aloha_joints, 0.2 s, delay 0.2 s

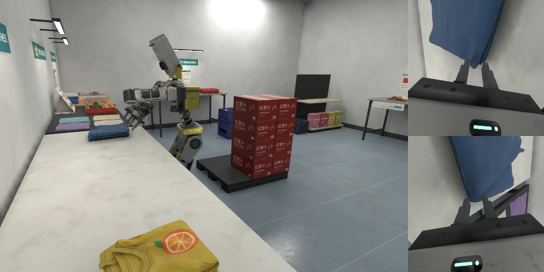R joints 91 86 -118 130 -137 34 -38, 413 -282 871, 61 26 -75, 74 14 66, 28. L joints 88 1 -112 118 -137 95 42, 367 -33 871, 66 3 -75, -74 -14 -65, 28. Torso joints 389. Base. Camera 315 1744 1295, -26 -93 -27, -96 27 1
[1.533, 0.013, -1.957, 2.055, -2.388, 1.665, 0.742, 0.25, 1.594, 1.499, -2.064, 2.261, -2.390, 0.594, -0.657, 0.26, 0.389, 0.000, 0.000, 0.000]

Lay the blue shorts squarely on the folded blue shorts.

[1.551, 0.021, -1.863, 2.097, -2.271, 1.691, 0.720, 0.25, 1.655, 1.564, -2.005, 2.318, -2.141, 0.732, -0.838, 0.26, 0.389, 0.000, 0.000, 0.000]
